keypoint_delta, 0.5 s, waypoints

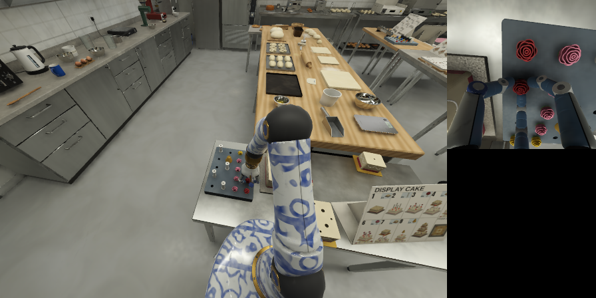R 133 747 416, 0 100 0, -82 0 57, 25, tips 0 -22 145, 18 10 145, -17 10 145. Base. Camera 800, 0 76 65, 100 0 0

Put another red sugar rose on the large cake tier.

R514452515487501511515501489t500517493i479488487m521489487 B500500500
